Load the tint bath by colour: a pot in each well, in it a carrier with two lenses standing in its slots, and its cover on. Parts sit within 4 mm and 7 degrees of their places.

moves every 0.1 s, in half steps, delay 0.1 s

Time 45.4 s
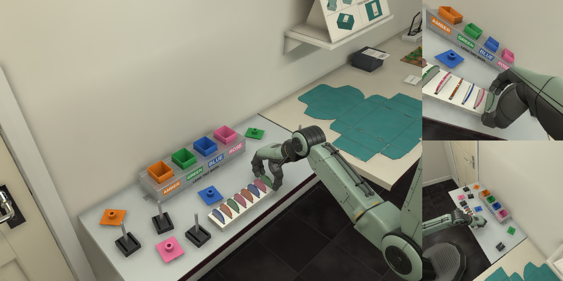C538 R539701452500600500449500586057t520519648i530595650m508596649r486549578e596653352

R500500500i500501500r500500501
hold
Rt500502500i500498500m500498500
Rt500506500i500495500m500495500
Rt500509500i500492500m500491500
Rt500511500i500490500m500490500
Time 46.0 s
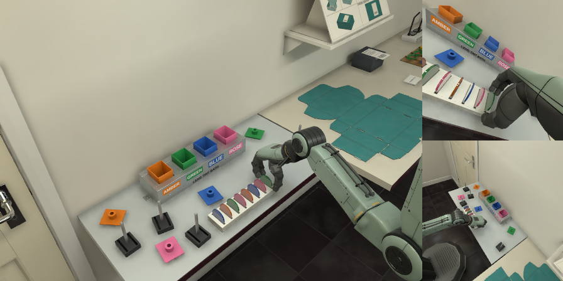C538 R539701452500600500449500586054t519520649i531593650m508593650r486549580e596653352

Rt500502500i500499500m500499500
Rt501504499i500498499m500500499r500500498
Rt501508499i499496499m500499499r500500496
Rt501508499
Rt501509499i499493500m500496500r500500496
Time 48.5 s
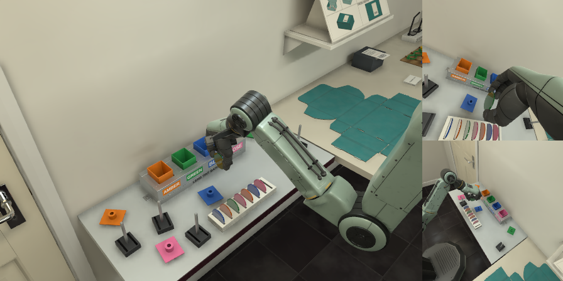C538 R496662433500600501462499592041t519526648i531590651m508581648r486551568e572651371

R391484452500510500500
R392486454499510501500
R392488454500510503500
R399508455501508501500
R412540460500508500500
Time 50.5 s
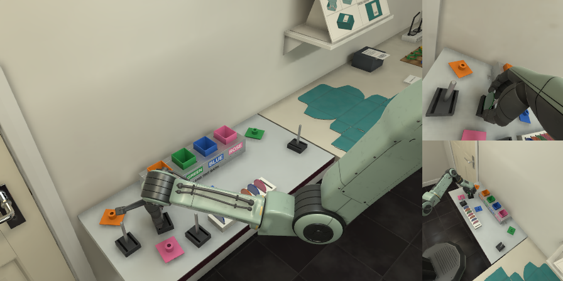C538 R454697415500600502474498597041t520525649i531589650m508581648r486552568e551644368

hold
hold
R500504500
R501508501
R503512503498500504500
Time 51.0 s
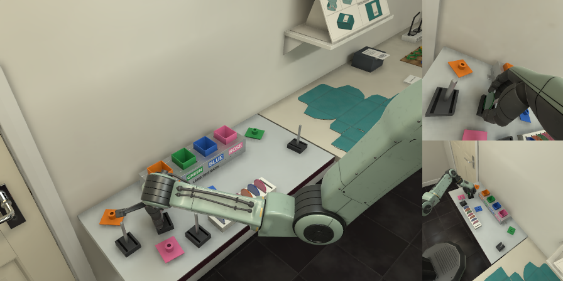C538 R454698415500600503475497597041t520525649i531589650m508581648r486552568e551644368

R504512502497500511500
R507512502494500514500
R506510503493500513500
R503504503497500508500
hold
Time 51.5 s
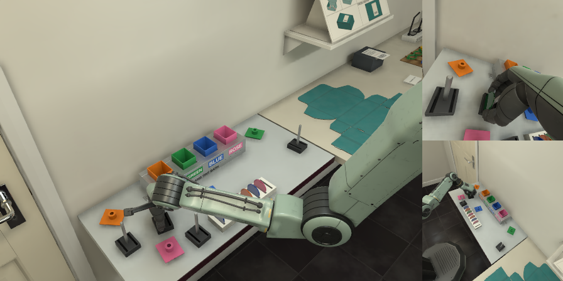C538 R455701415491600499475499597041t520525649i531589650m508581648r486552568e556646368

R500500500500500500500
hold
R500500500t502508499i499493499
R500502500499500501500t501503500i500498500
R501504501498500504500t500499500i500501500
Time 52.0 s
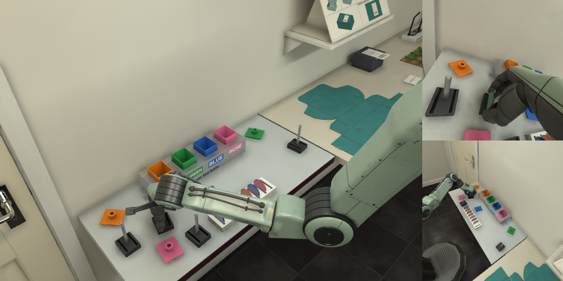C538 R455701415490600499475499597042t520525649i531589650m508581648r486552568e556646368

R504504502497500506500m500501500
R503502500497500506500t500499500m500502500
Rt500499500i500501500m500502500
Rt500497500i500503500m500504500
R500500500t500494500i500506500m500509501r500499503
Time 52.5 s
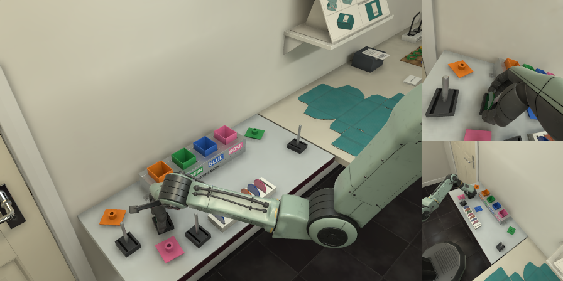C538 R455702416486599497475500597046t520523649i531592650m508584648r486552568e558647368

Rt500493500i500506500m500511502r500499506
R500496500i499503500m500509501r500499506
R500478500502500496500r500499506
R499452499504500493500m500503500r500499505
R503422500503500494500r500498505
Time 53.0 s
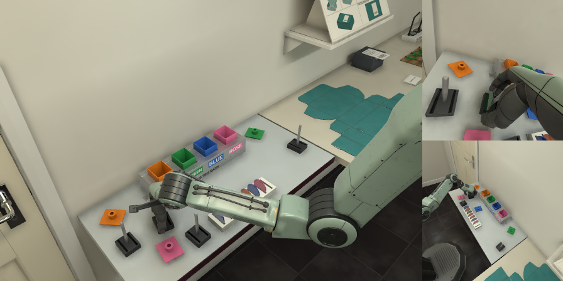C538 R455698416488599498475499597062t520516649i530597650m508596650r487550576e557647368

R514402506r500499503
R546414519500496497500
R581444533500490494500
R604478542500488494500
R612504548502488496500
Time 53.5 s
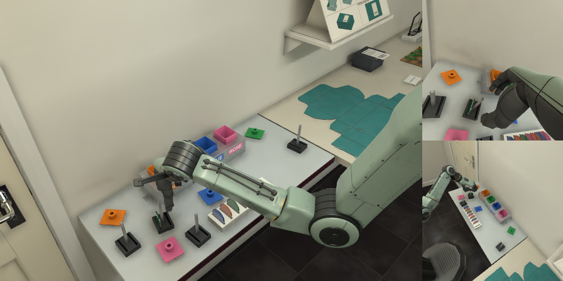C538 R468678420492600499470499595063t520515649i530597650m508597650r487548579e566649369

R615516548502488496500
R614518546500488494500
R612518545500488494500
R611516546502488496500
R609516545502490496500
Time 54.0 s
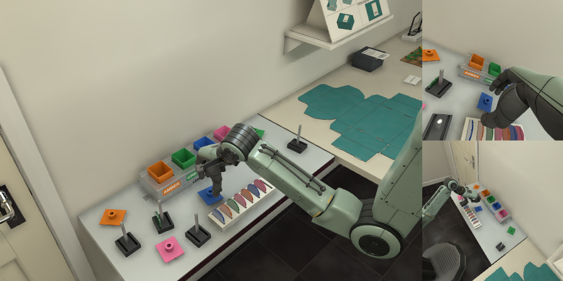C538 R499682433496600498459500591063t520515649i530597650m508597650r487548579e588653363

R608516544502490496500
R604516542503488494500
R599518541503488494500
R580522532503492497500
R553526521503496497500
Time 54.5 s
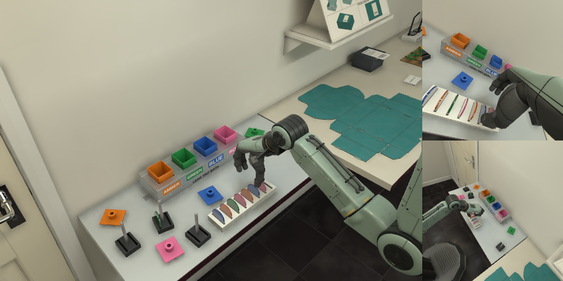C538 R528687445499600499449500586063t520515649i530597650m508597650r487548579e596653354

R528520512
hold
hold
R499500499
hold
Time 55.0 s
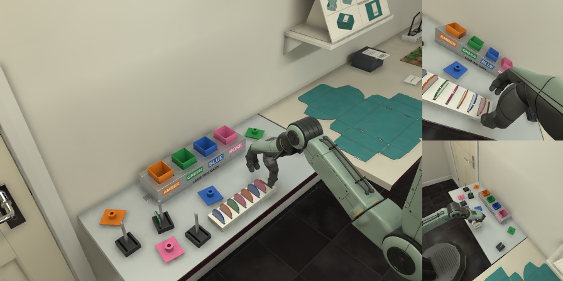C538 R534690447500600500448500585063t520515649i530597650m508597650r487548579e597653352

hold
hold
R500512500
R500526500
R501534499500502500500
R500536497
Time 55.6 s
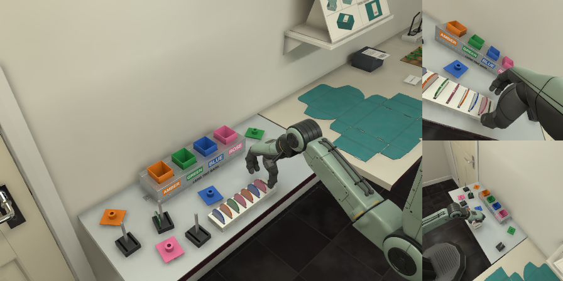C538 R534694447500600500448500586063t520515649i530597650m508597650r487548579e597653351

R500534497
R500528500500502500500
R500516500
hold
hold
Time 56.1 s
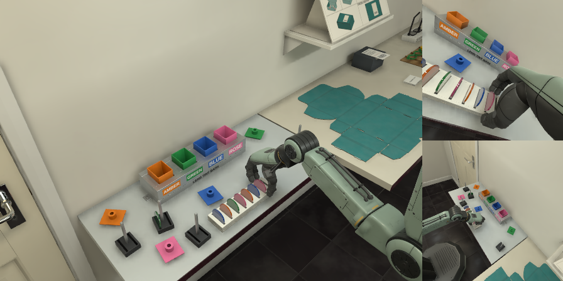C538 R534701447500600500450500586063t520515649i530597650m508597650r487548579e598653351

R500498500
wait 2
Rt500504499i500496499m500497500
Rt500507500i500493500m500493501
Rt500510500i500491500m500490500
Rt500510500m500494500
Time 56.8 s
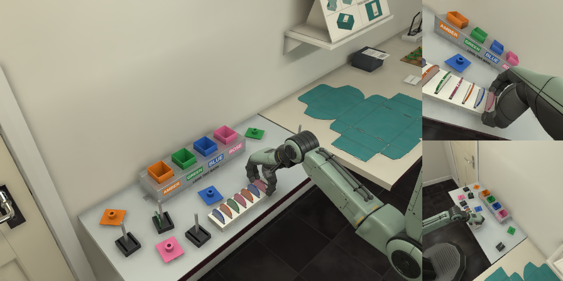C538 R534701447500600500450500586049t520522649i530590650m508590650r487548579e598653351

Rt500502499i500498499m500499499
Rt500504499i500496499m500499499r500500497
Rt501507499i500495499m500498499r500500496
Rt501508499
Rt501509499i499493499m500497500r500500497
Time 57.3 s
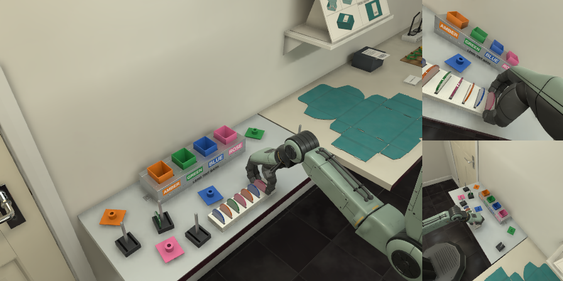C538 R534701447500600500450500586044t520525648i531590650m508586649r487549576e598653351

Rm500497500r500500497
Ri499492499r500500497
Rt501509499m500498500r500501497
Rr500501497
R500490500
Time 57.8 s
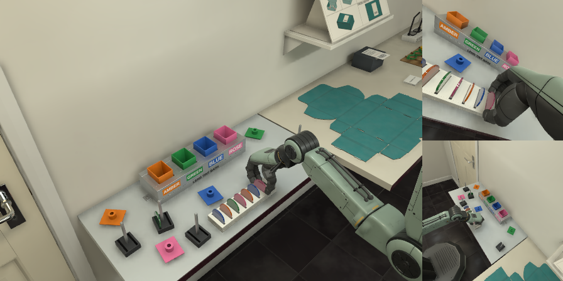C538 R534701447500600500450500586042t519525648i531590650m508583649r487549571e598653351

R500470500i499491499r500501497
R501442501
R501414504
R511406517t502509499r500501499
R529414542499498499500
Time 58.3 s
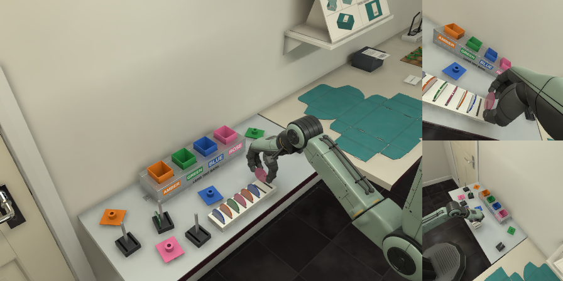C538 R535683449500600501450499586042t519526649i531590650m508582649r487551568e596653354

R547442566499494499500
R559478585500494500500
R564502593500494500500
R567510594
R567512594501496499500
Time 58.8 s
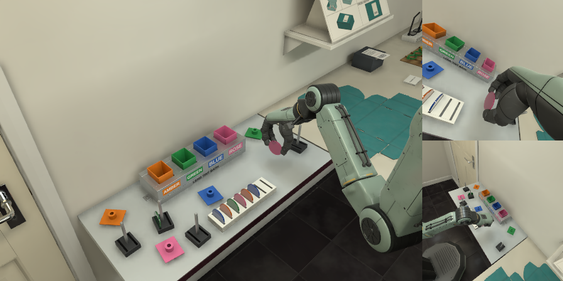C538 R550677471500600500445500584042t519526649i531590650m508582649r486551568e590653371

R566512592503494500500
R566516592503494500500
R566522592501496499500t503509499
R558538581503496497500
R545562562
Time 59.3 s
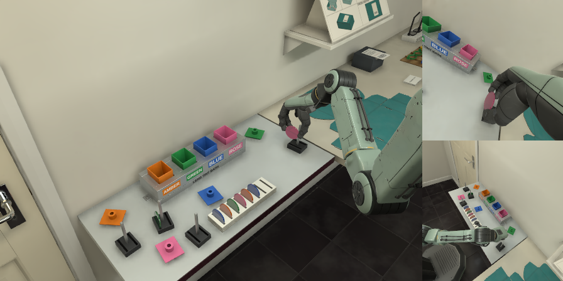C538 R568684496500600501441499580042t520526649i531590650m508582649r486551567e592648391

R529570539503498500500
R510558516
R503538503
R497518497
hold
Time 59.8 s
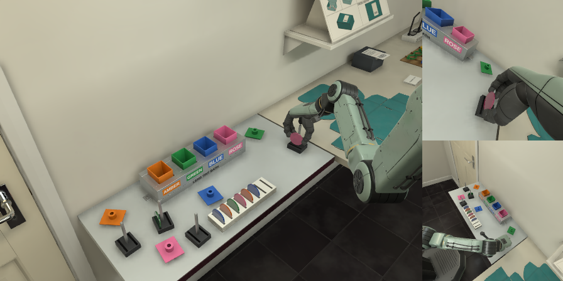C538 R572696501500600502440499580042t520526649i531590650m508582649r487551567e593647394

R499500499
hold
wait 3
R500500497503504500500
R502500496504508502500
R501502499
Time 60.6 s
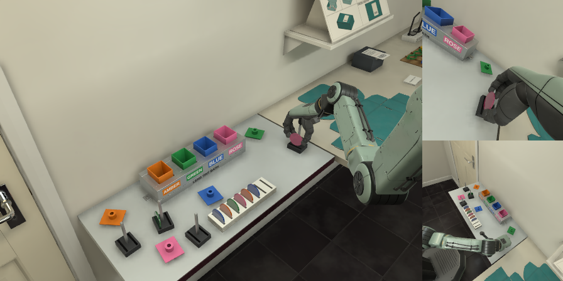C538 R572697501500600503442497581042t520526649i531590650m508582649r486551567e593648391

R500506500500502500500
R500506500
hold
R500504500
R501508499
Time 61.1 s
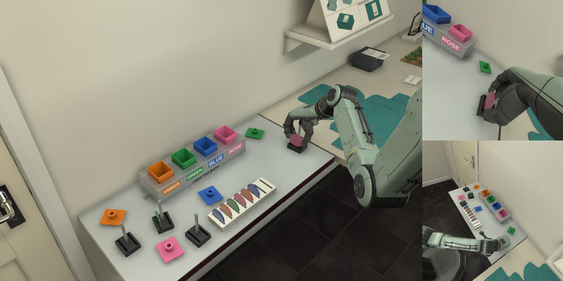C538 R572697501499600504443497582042t520526649i531590650m508582649r486551567e593648391

R501512501496500504500
R503512503491500508500
R504510504490500510500
R504510504490500510500
hold
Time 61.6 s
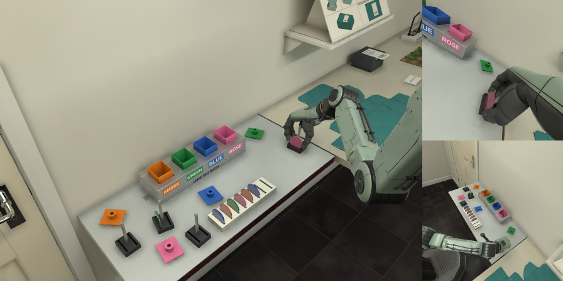C538 R573701501494600497443499582042t520526649i531590650m508582649r486551567e594647396

R500500500499500501500
hold
hold
R501502501499500501500t502507499i499493499
R501502501497500503500t501502500i500498500
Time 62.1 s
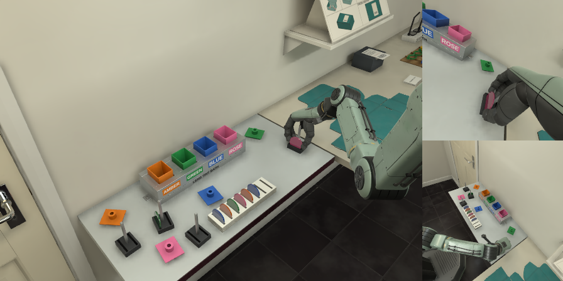C538 R573701501492600495443499582042t520526649i531590650m508582649r486551567e594646396

R501502501496500504500t500499500i500501500
R501502501496500504500m500501500
R501500501497500503500t500499500i500501500m500502500
Rt500499500m500502500
Rt500497500i500503500m500504500
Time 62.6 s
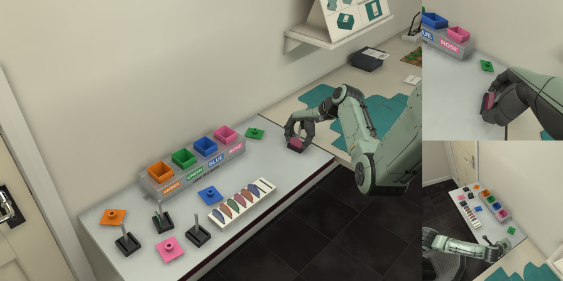C538 R573701502489599492443500582045t520524649i531592650m508584649r486551567e595646398

Rt500494500i500506500m500509501r500499503
R500498500t500492500i500507500m500511501r500498507
R499480499503500497500i500504500r500497508
R497458497506500494500t499497500i500500499m500504500r500499507
R494428494506500494500r500500505
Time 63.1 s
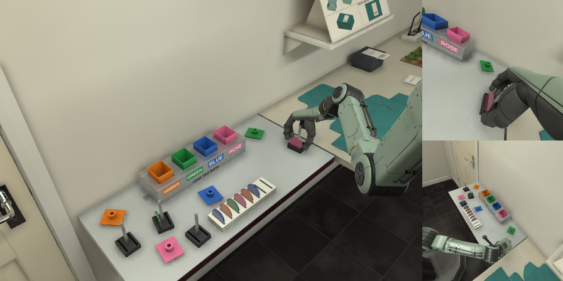C538 R573698502490599494443499582063t520516649i531599650m508596650r487548575e595646397

R492408488i500499500r500500503
R475408468
R457422444500502497500i500499500r500500501
R441450424
R431478411500502497500
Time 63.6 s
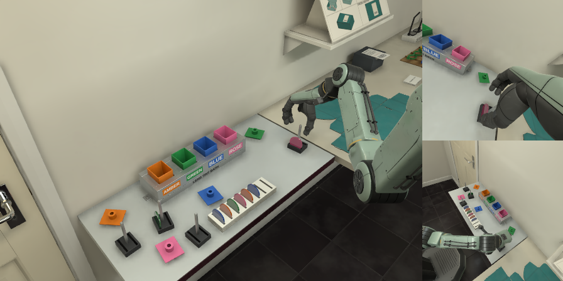C538 R566676493493600497444499583063t519515649i531597650m508597650r487548579e591649389

R429496405500502497500
R429502405500502497500
R429510408500504497500
R430516409500504497500
R430524409500502497500
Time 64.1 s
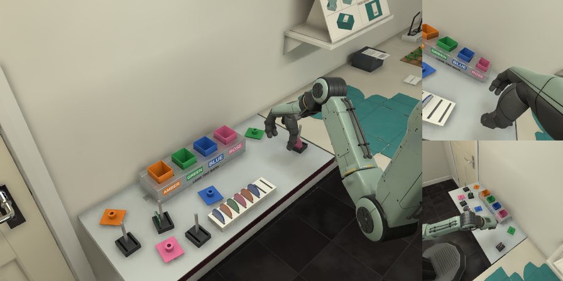C538 R547676467497600499447499585063t519515649i531596650m508597650r487549580e590653367

R431528411500502497500
R435536415502502496500
R444542424
R460546447500500500500
R479542473
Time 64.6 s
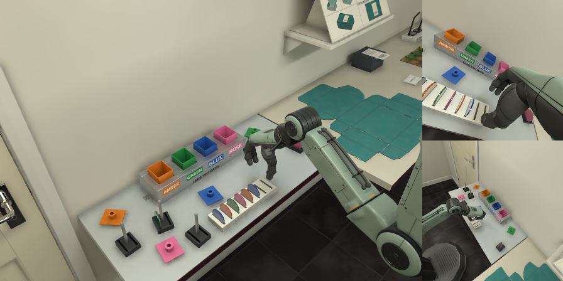C538 R530686444500600500448500586063t519515649i531596650m508597650r487549580e597653353

R492526491
hold
R500500500
hold
hold
hold
